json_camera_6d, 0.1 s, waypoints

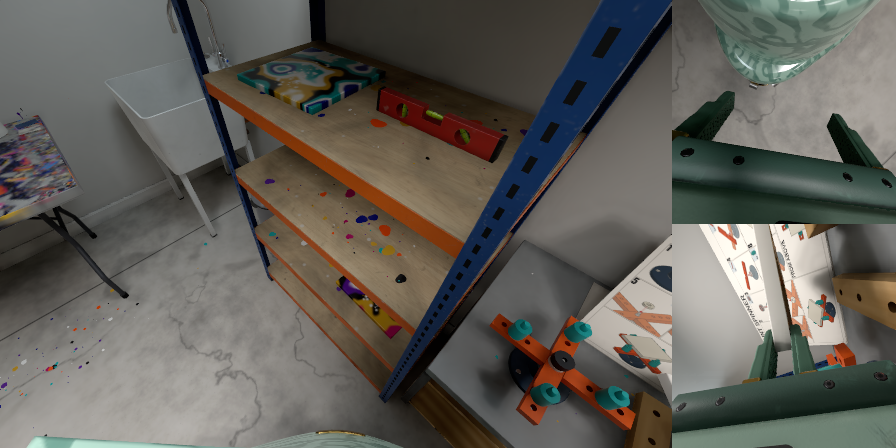R 556 370 417, 73 -47 49, -15 60 79, 16. L -249 664 677, 24 71 66, -37 69 -62, 110. Base. Camera 1491, 0 -66 -75
{"right": {"position": [0.556, 0.370, 0.417], "rotation": [0.665, 0.649, -0.370, -0.146, 0.598, 0.788], "gripper": 0.016}, "left": {"position": [-0.249, 0.664, 0.677], "rotation": [0.899, 0.098, -0.428, -0.370, 0.694, -0.618], "gripper": 0.110}, "base": [0.000, 0.000, 0.000]}

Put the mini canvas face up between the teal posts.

{"right": {"position": [0.496, 0.330, 0.435], "rotation": [0.937, 0.312, -0.157, -0.086, 0.642, 0.761], "gripper": 0.000}, "left": {"position": [-0.249, 0.664, 0.677], "rotation": [0.895, 0.109, -0.433, -0.381, 0.692, -0.613], "gripper": 0.110}, "base": [0.000, 0.000, 0.000]}
